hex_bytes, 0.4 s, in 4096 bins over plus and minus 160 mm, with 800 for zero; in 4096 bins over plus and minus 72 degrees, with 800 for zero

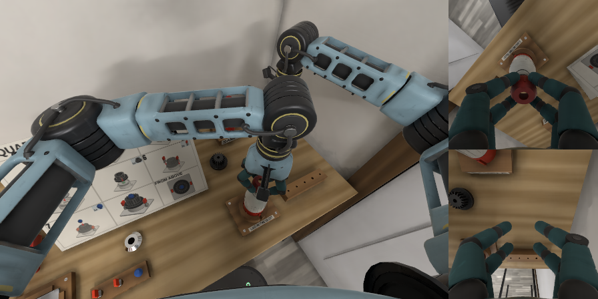R 157 401 420, 0 100 -2, 88 1 47, 31, tips 18 -24 131, 19 24 131, -19 23 131, -19 -23 131. L 83 389 196, -1 100 0, -95 0 30, 10, tips 19 14 129, 19 -12 129, -19 -13 129, -19 14 129. Base. Head -6 53. Camera 1323, 0 80 60, 100 0 0

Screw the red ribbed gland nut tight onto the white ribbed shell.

800800800800800800B7C8008008008008008008008008008008008008027F9804800800800FFF800800800800800800800800800800800800800800800800800
